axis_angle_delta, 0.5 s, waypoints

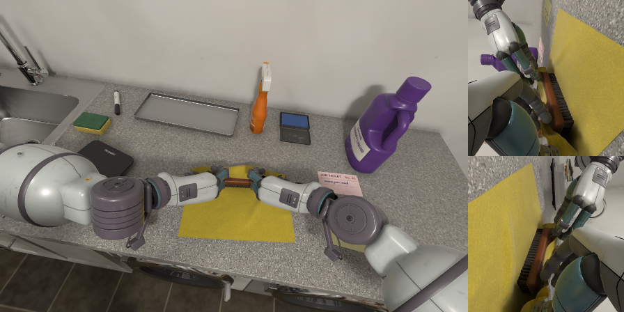R 689 -318 969, 77 11 -63, -8 99 8, 35, tips 21 30 153, 30 86 155, 5 85 154. L 660 -137 969, 77 11 -62, -20 98 -9, 37, tips 22 -29 153, 30 -88 154, 6 -86 154. Base. Camera 354 -244 1473, 61 6 -79, 18 -98 7

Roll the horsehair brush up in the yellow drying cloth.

right position: -7.9 -3.1 1.1; rotation: -0.14 0.99 0.00 30.7; gripper: 3.7; thumb: 0.0 0.0 0.0; index: 0.0 0.0 0.0; middle: 0.0 0.2 0.0
left position: -8.1 -0.4 1.0; rotation: -0.12 0.99 0.00 30.6; gripper: 3.7; thumb: 0.0 -0.1 0.0; index: 0.0 0.1 0.0; middle: 0.0 -0.1 0.0
base: 0.0 0.0 0.0
